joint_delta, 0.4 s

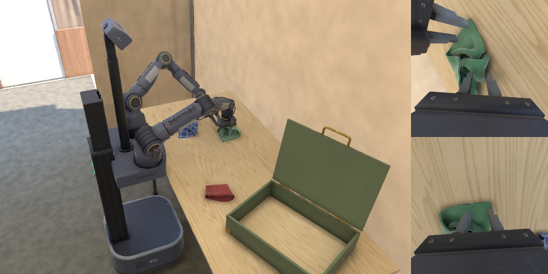R joints -12 74 16 56 -39 64 -49, 597 6 36, 0 0 -100, -100 4 0, 40. L joints 20 55 22 92 -37 15 -114, 602 132 47, 41 -39 -82, -59 57 -57, 32. Torso joints 516. Base. Camera -234 -1687 1387, 31 75 -59, 93 -38 0

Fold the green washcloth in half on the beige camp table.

R504521494495496482501500 L481541484466493488507500 B500500500
